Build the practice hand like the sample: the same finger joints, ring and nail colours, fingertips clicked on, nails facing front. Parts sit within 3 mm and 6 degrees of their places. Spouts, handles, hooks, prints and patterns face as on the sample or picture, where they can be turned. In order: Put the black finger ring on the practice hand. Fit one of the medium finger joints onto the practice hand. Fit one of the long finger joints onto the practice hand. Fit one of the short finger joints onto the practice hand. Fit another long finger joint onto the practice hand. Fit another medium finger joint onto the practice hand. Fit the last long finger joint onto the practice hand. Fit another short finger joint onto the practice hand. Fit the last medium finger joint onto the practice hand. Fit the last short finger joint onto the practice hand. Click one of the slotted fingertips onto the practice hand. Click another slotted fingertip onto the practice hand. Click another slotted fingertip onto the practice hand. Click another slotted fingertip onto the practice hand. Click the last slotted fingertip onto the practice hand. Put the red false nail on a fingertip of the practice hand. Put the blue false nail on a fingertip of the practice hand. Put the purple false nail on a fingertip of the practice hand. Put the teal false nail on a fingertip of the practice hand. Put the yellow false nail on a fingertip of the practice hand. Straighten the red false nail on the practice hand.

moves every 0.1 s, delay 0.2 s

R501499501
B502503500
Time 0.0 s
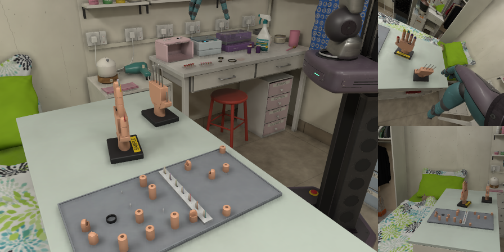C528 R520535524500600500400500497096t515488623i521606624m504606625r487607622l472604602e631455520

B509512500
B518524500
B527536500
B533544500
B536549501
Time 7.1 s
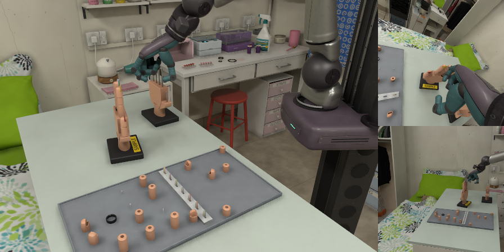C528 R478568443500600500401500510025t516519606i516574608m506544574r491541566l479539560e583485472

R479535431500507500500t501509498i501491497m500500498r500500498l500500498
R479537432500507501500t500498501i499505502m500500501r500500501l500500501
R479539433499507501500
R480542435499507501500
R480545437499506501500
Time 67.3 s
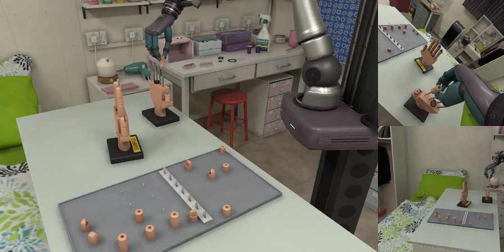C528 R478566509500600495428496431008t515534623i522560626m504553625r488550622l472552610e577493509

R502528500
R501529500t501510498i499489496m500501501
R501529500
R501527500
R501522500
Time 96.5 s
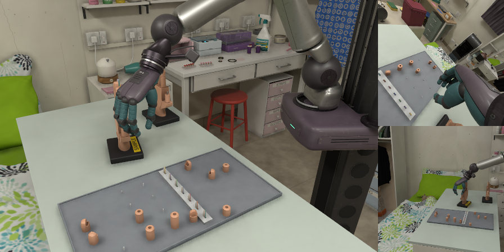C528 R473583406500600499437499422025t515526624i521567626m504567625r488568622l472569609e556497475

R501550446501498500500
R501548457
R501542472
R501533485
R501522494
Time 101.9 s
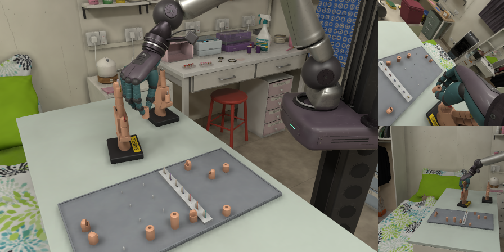C528 R474574427500600500435500424006t514534624i522560626m504550624r488549622l472551610e565493485

R502476578500503499500
R502477578
R502479579500503500500
R502481579
R502484580500502500500
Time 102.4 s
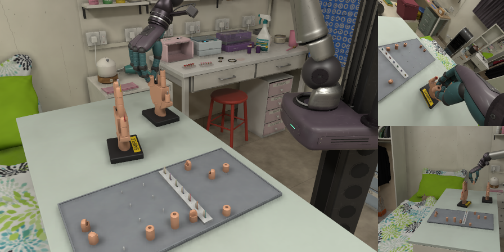C528 R474563461500600500433500426006t515534624i522560626m505550624r488549622l472550610e575490496

R502486580500502500500
R502490580500503500500
R502495580
R502502573500503499500t504511497m499501501
R502510562
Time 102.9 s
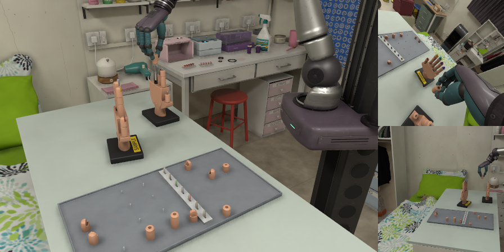C528 R475557493500600500430500429006t515534624i522560626m505550624r488549622l472550610e577491504

R502516545
R502519526m500498499
R501516512
R501510503
hold
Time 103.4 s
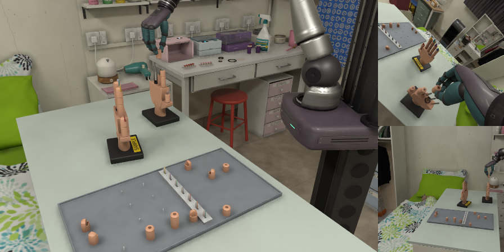C528 R475561513501600499429500430007t515534625i522560626m504550625r488549622l472550610e575494510

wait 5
R501500499
hold
hold
R501499499
hold
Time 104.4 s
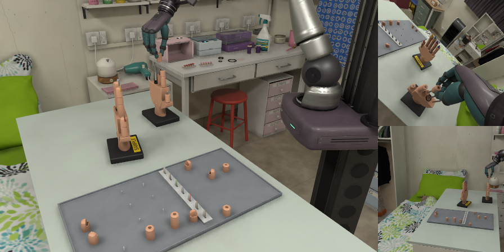C528 R475564514501600500429500430006t516534625i522560626m504549624r488549622l472550610e574495511

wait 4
R501503501496500500500
R501507502493500499500
R501513502
R501517501
R501521500
R501524500
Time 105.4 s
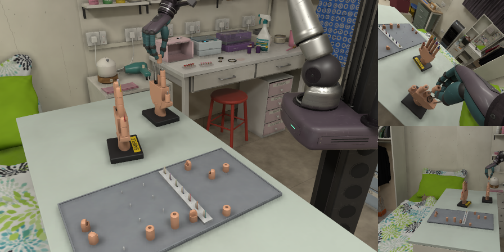C528 R475566514502600494429497430006t516534625i522560626m504549624r488549622l472550610e573496513

R501523500
R501518500
R501511499
hold
hold
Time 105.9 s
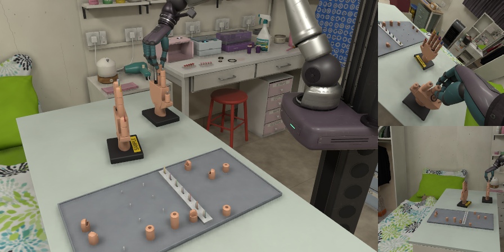C528 R475575514502600493429497430006t516534625i522560626m504549624r488549622l472550610e571498516

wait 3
Rt502505499i499494498
R501499500t501500500i500499500
Rt500498500i500502500m500502500r500502500l500502500
Rt500496500i500504500m500505500r500505500l500505500
Rt500490499i500509499m500515500r500518501l500513500
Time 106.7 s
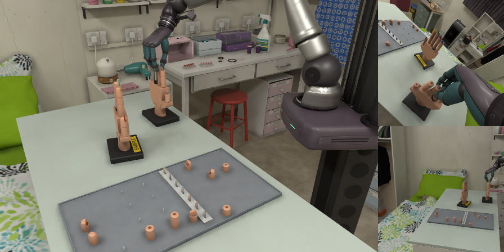C528 R475576514502600493429497430007t515533625i522560626m504549624r488549622l472550610e571498516

Rm500516501r500516500l500515500
Rt500497500i499504499l500511500
Rt500502500i499499500r500505499l500508500
hold
Ri500498500
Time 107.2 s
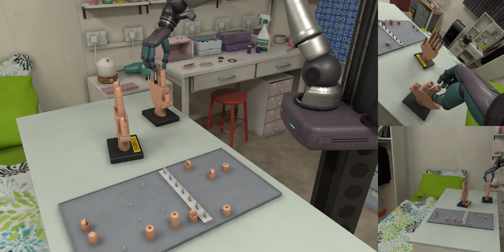C528 R475576514502600493429497430028t515524624i521569626m504566625r488566622l472566610e571498516

R502493500
R502484499
R502477492
R503475480500499500500
R505479462500497500500
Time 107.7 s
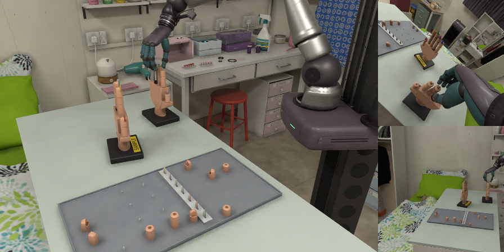C528 R475574514502600493429497430025t515527624i521567626m504566625r488568621l472569610e572497515

R508486445500496500500
R510492432501495500500
R511497426501494500500
R512501423501494501500
R512504423501494501500
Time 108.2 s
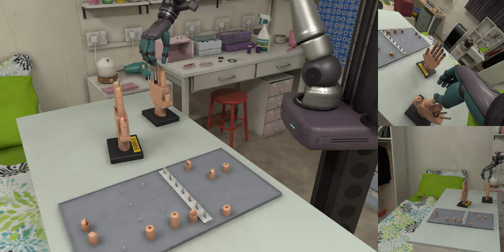C528 R477567496502600494432497427025t515527624i521567626m504566625r488568621l472569610e576492506

R512506423501494501500
R512508423501494500500
R512510424501494500500
R512511424501494501500
R511512425500494501500
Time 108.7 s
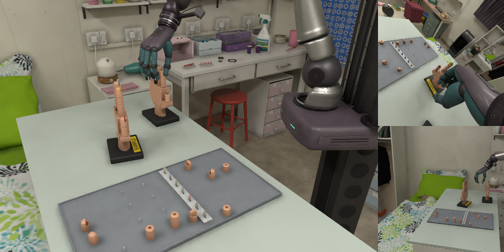C528 R481569465502600496438498421025t515527624i521567626m504566625r488568621l472569610e577489497

R512514424500494501500
R512516425500494501500
R512517425501494501500
R511518426501495501500
R511520426501495501500
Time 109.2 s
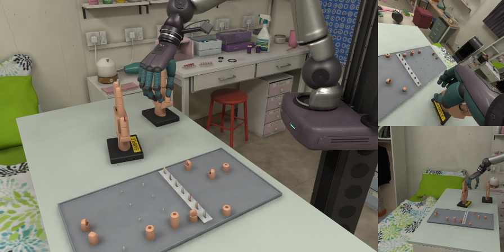C528 R485575434502600497445499416025t515527624i521567626m504566625r488568621l472569610e571490490

R511522426500495501500
R512524427500494501500
R511526429500494501500
R511530431501494501500
R511535433501495501500
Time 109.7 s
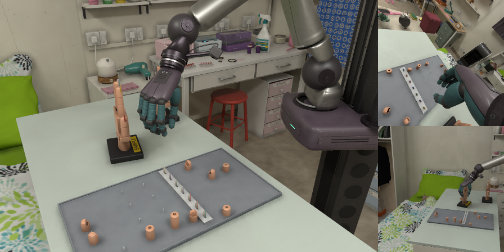C528 R489584404501600499452499412025t515527624i521567626m504566625r488568621l472569610e560495478

R511540437500495501500
R510543446500496501500
R507543460
R505538475500498501500
R503531487
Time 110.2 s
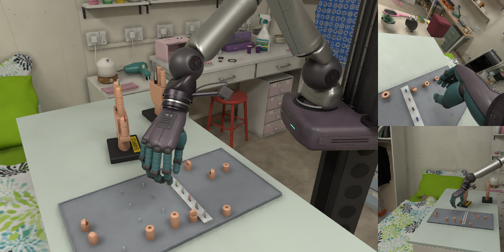C528 R492598380501600500458500409025t515527624i521567626m504566625r488568621l472569610e552502464

R502520495
R501511499
hold
hold
hold
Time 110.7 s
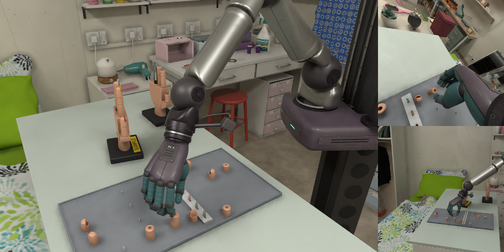C528 R493610373500600500459500409025t515527624i521567626m504566625r488568621l472569610e546509457

hold
hold
hold
R501498502
hold
hold
R501499502
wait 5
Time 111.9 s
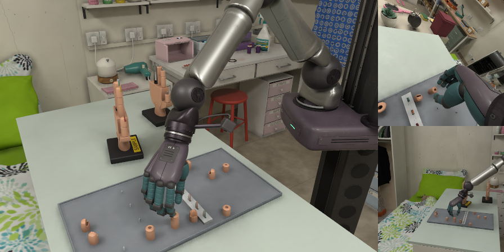C528 R493610373500600500459500409025t515527624i521567626m504566625r488568621l472569610e546509458

R501503501
R500507500
R500511501
R500513500t500504500i500494500m500495500r500496500l500494500
R501513501
R501512501t500504500i500494500m500495500r500496500l500494500
R501508501t499504500i500494500m500495500r500496500l500494500
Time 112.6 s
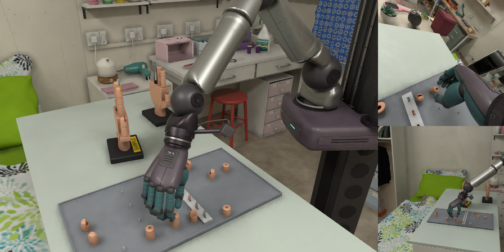C528 R493614373500600500459500409018t516529624i521563626m504563625r488565621l472565610e545511457

R501504501i500494500m500495500r500496500l500494500
Rt500504500i500493499m500495500r500496500l500494500
Rt500501500i500497499m500500499r500492500l500495500
Rt501506498i500496498m500500499r500492500
Rt501511497i499495498m500499499
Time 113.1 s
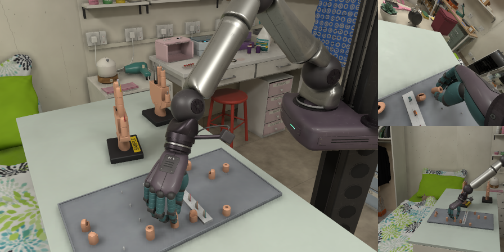C528 R493616373500600500459500409012t515531625i521557626m504558625r488559621l472556610e544512457

Rt501513496i499494498
Rt501511497i499493498m500497499
R501495501i499492498m501496499r500499500l501499500
R500488501i499491497
R500478503
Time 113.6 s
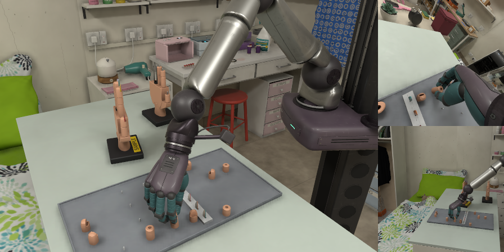C528 R493616373500600500459500409010t515533624i521558626m504559625r488552621l472555610e544512457

R500468506
R499459516500501500500
R496451531500502500500
R493449547500504500500
R492450560500505499500
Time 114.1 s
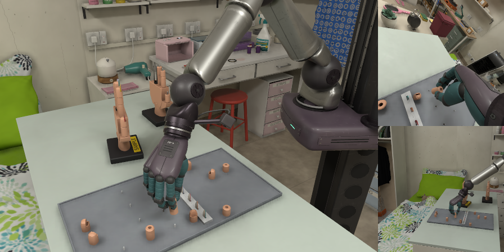C528 R492604377500600500459500409010t515533624i521557626m504559626r488552621l473554610e549505462

R491454567500505499500
R490459572500505500500
R490463574500505500500
R490466576500505500500
R490468576500506500500
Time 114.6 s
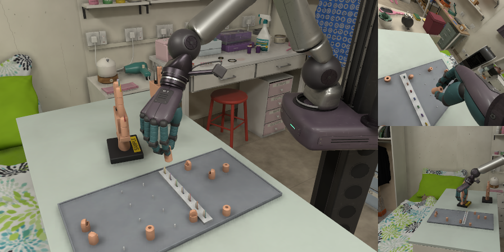C528 R488586403500600500452500412010t515533624i521557626m504559626r488552621l473554610e560495479

R490470577500506499500e529487525
R489472578500506499500
R489474579500506499500
R489475579501505500500
R489476580501505500500
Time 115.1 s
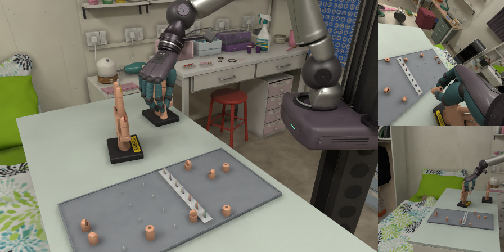C528 R484574434501600499445500416010t515533624i521557626m504559626r488552621l473554610e572490490

R489477580501506500500
R489479580500506500500
R489481580500506500500
R490483581500506500500
R489484581500506500500
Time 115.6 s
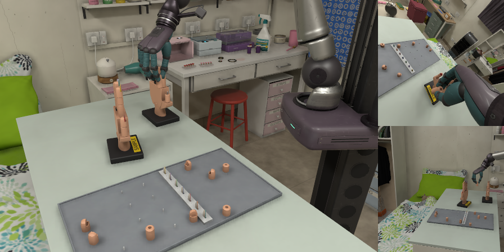C528 R480566463500600500439500420010t515533624i521557626m504559626r488552621l473554610e577489495

R489486581500506500500
R489488582500506500500
R489491582500506500500
R490496577501506500500
R492503567501505500500
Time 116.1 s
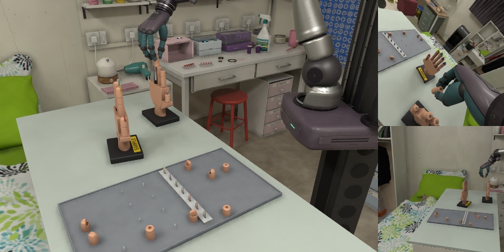C528 R474560499500600499432500427010t515533624i521557626m504559626r488552621l473554610e575492506

R494509551
R497514531500502500500i500493498m500496498
R499514515
hold
R501504501
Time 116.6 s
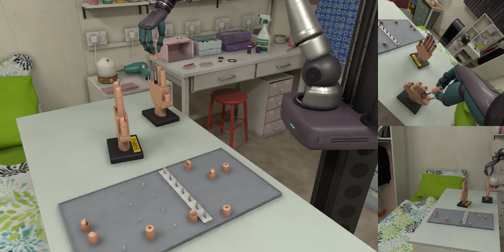C528 R472562519500600500429500430010t515533624i521558626m504559625r488552621l473554610e572497513

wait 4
R501499499
R501499498
hold
hold
hold
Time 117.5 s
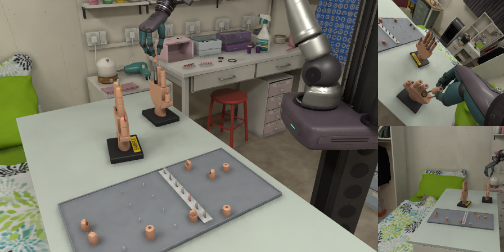C528 R472564519500600500429500430010t515533624i521557626m504558625r488552621l473554610e571497514

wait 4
R503501498503504503500
R505504496505508506500
R506506496505508506500
R506510497504506505500
R503515498
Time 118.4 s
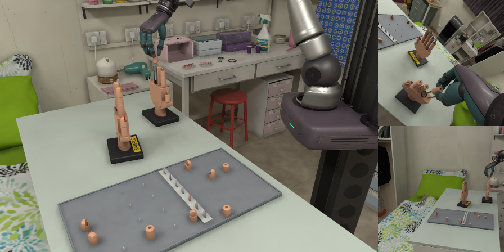C528 R472565518496600504425499434010t515533624i521557626m504558625r488552621l473554610e575494511

R502522499
R501527499
R501530500
R501530500
R502529500
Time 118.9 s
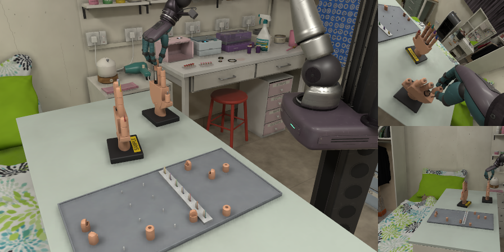C528 R473574518494600505423499436010t515533624i521557626m504558625r488552621l473554610e575495512

R502524500
R502519500
hold
hold
Rt502510497r500498499
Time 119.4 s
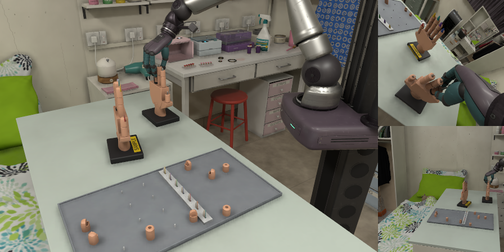C528 R473583518494600506423499436010t515533624i521557626m504559625r488552622l473554610e573497514

hold
hold
Rt501505499i500496499m500498499r500499500
Rt499500500i500499500m500500501r501500500
Rt500498500i500502500m500502500r500502500l500502500
Rt500496500i500504500m500504500r500505500l500505500
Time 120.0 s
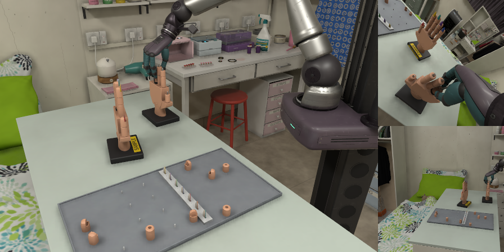C528 R473584518494600506423499436010t515533624i522558626m504559625r487552622l473554610e573497514

Rt500492500i500511499m500508499r500512500l500512500
Rt500494500i499510499m500508500l500511500
Rt500498500i499506499m500505500r500510500
Ri500501500m500501500l500506499
Ri500498500
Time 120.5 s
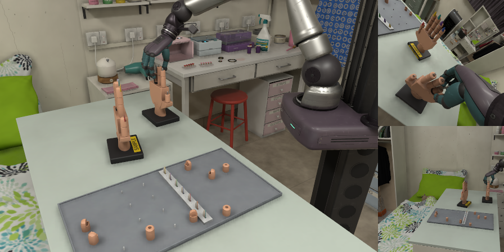C528 R473584518494600506423499436027t515525624i521568626m504567625r488564622l473565610e573497514

R500498499m500499500
R501492500l500501500
R501482500
R501471499
R502462498
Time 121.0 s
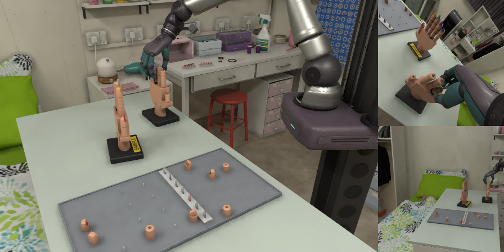C528 R473582518494600505423499436025t515527624i521567625m504567625r487568622l473570609e573496514

R506462490500495500500
R514470479499488499500
R523481463499480499500
R531492449499472499500
R537500439499467499500
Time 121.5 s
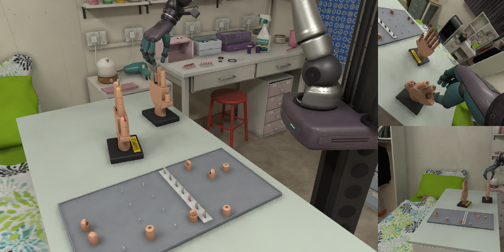C528 R476569513494600504430499429025t515527624i521567625m504567625r487568622l473570609e577493510

R540507434499464498500
R541512433499464498500
R541516433499463498500
R541518433499463498500
R541520434499464498500
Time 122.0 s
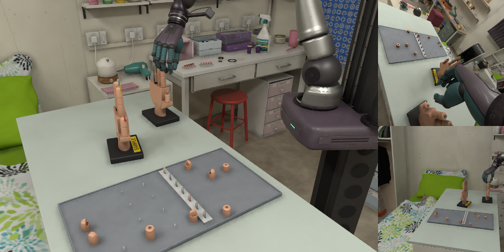C528 R491572487495600501471499404025t515527624i521567625m504567625r487568622l473570609e581491506

R540523434500464498500
R540525435500465498500
R539527435500465498500
R539529437500465498500
R538532438500466498500
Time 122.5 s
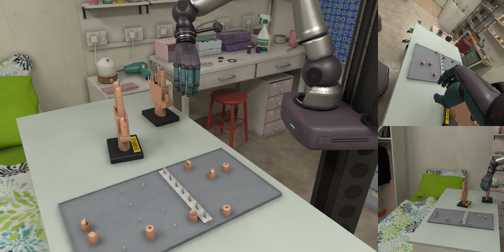C528 R505580462497600499516500401025t515527624i521567625m504567625r487568622l473570609e577491505

R538535439500467499500
R536540442500468499500
R534545445501470499500
R529547453501474499500
R523546464500481500500
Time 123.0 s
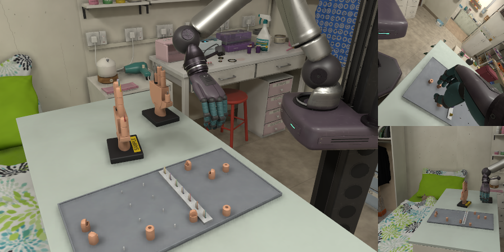C528 R520595437500600499559499420025t515527624i521567625m504567625r487568622l473570609e564496502

R516541477500488500500
R509532489
R504522496500497500500
hold
hold
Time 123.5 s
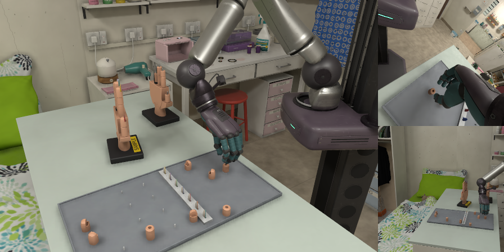C528 R527612425501600500576500435025t515527624i521567625m504567625r487568622l473570609e547506495

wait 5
R501499502
hold
hold
hold
hold
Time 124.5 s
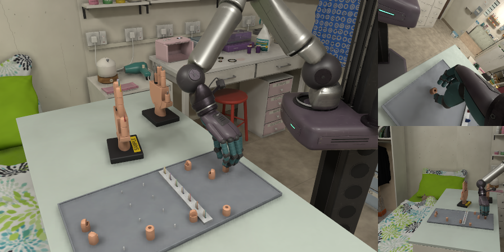C528 R527614425501600500576500435025t515527624i521567625m504567625r487568622l473570609e546508495

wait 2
R500503500
R499507500
R499512500
R500514500t500505500i500495500m500495500r500495500l500495500
R501515501
R501513501t500505500i500495500m500495500r500495500l500495500
R501509501t500504500i500494500m500495500r500495500l500495500
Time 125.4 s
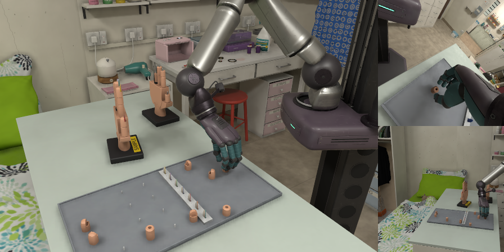C528 R527618425501600500576499435021t515529624i521565626m504565625r487565622l473567609e543511494

Rt500504500m500495500r500495500
Rt500499500i500500499m500495500r500495500l500496500
Rm500494500r500495500l500495500
Rm500495500r500495500
Rm500494500r500495500l500495500
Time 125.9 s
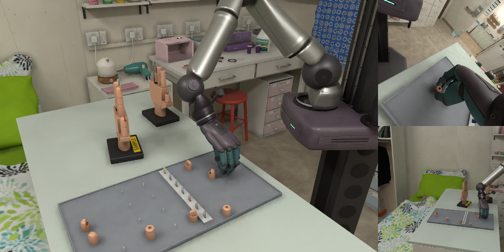C528 R527621425501600500576499435013t515531625i521561626m504557626r487558622l472561609e542512494

Rt501505499i500499500m500500499r500498500
Rt501509498i500497500m500500499
R501495501t501507499
R501488501t500505499
R499477503500501500500i500495499m500499500r500499500l500499500
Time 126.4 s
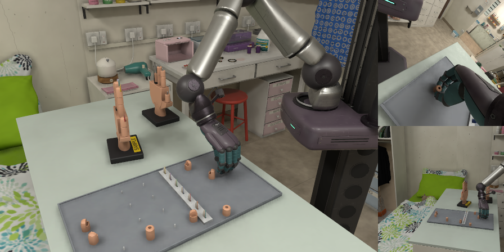C528 R527621425501600500576500435009t515534624i521562625m504553625r487553622l472555609e542512494

R497465508500504500500
R491455517500508500500t501505499i500494499r500498500
R485448528500514500500m500499500
R478447539500519500500t501506498i499494498m500498499
R473448547500523500500t501508498i499493498
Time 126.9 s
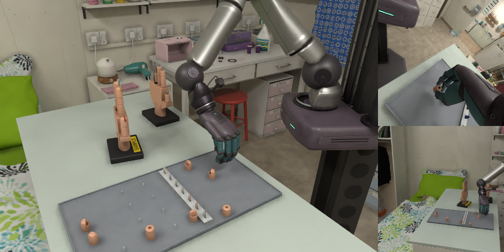C528 R526611427501600500574500433008t515534624i521562626m504553625r487552622l472554609e548506496

R470452552500526500500t501509497
R469456555500528500500t502510497i499492497
R468460557500529500500t502511497
R467463559500530500500m500498499
R466465560500530500500i500491497
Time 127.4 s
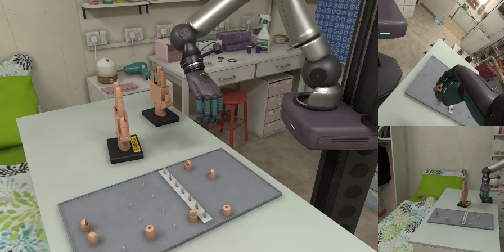C528 R515591445500600500549500413007t515535624i521561626m504552624r487551622l472554609e565496504

R465467561500530500500
R465469562501531500500
R465471562501531500500i499490497m501500500
R465473563501532500500
R464475563500532500500
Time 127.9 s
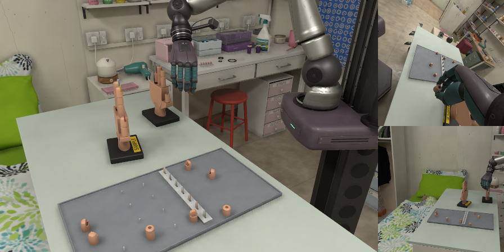C528 R499575472501600500504500400006t515535624i521562626m504551624r487551622l472554609e576492507

R463477564500532500500
R463479564500532500500
R463482564501533500500
R464486563501532500500
R468494558501530501500
